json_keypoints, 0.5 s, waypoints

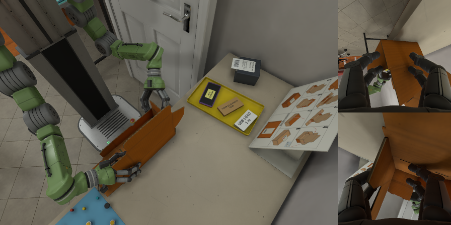R 616 -118 843, 27 84 -46, -92 8 -39, 58, tips 18 -36 147, 18 38 147, -18 36 147, -18 -35 146. L 516 111 867, 53 -58 -62, 84 44 30, 64, tips 18 40 147, 18 -40 147, -18 -36 146, -18 41 146. Base. Camera 872 -138 1578, -36 34 -87, 74 68 -4
{"right": {"points": [584.4, -219.3, 898.9, 652.2, -121.0, 858.2, 580.6, -115.0, 828.0], "thumb": [18.2, -35.7, 146.7], "index": [18.4, 38.2, 146.6], "middle": [-18.4, 35.7, 146.8], "ring": [-18.4, -34.9, 146.2]}, "left": {"points": [452.7, 181.0, 940.8, 551.6, 129.6, 879.6, 480.3, 92.3, 854.0], "thumb": [18.3, 40.3, 146.7], "index": [18.4, -40.2, 147.1], "middle": [-18.4, -35.6, 146.1], "ring": [-18.4, 41.2, 146.3]}, "base": [0.0, 0.0, 0.000]}

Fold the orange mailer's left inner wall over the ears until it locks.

{"right": {"points": [580.4, -216.1, 887.8, 655.7, -118.5, 848.9, 567.3, -113.5, 810.2], "thumb": [18.2, -36.7, 146.6], "index": [18.4, 56.1, 147.6], "middle": [-18.4, 36.0, 146.9], "ring": [-18.4, -26.9, 146.2]}, "left": {"points": [455.0, 167.6, 945.5, 554.4, 114.9, 886.0, 483.0, 81.0, 856.7], "thumb": [18.3, 40.4, 146.7], "index": [18.4, -39.8, 147.0], "middle": [-18.4, -40.3, 146.6], "ring": [-18.4, 36.5, 146.2]}, "base": [-0.1, -0.1, 0.000]}
